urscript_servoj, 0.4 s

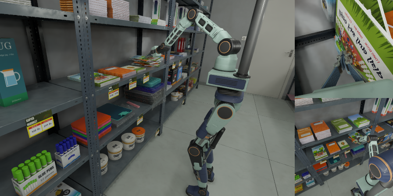R joints 24 52 7 88 12 -27 76, 790 -277 1031, 84 -35 -41, -38 16 -91, 0. Torso joints 426. Base. Camera -66 1200 1263, 45 -81 -38, -86 -51 5
servoj([0.4121, 0.9158, 0.1217, 1.5388, 0.2063, -0.4700, 1.3289])
rq_move(255)
set_torso([0.426])
set_base([0.000, 0.000, 0.0000])

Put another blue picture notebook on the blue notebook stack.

servoj([0.4478, 0.8441, 0.1481, 1.7134, 0.1715, -0.5539, 1.3514])
set_base([0.000, 0.000, -0.0001])
